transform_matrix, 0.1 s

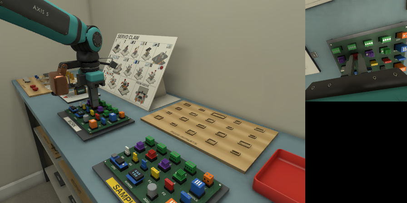R 636 139 43, 0 0 -100, -26 -97 0, 12. Camera 216 -405 313, 77 52 -38, 56 -83 0
matrix: 0.967 -0.256 0.002 0.636 -0.256 -0.967 -0.001 0.139 0.002 0.000 -1.000 0.043; gripper: 0.012

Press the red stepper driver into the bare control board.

matrix: 0.966 -0.257 0.000 0.636 -0.257 -0.966 0.000 0.139 0.000 0.000 -1.000 0.046; gripper: 0.035
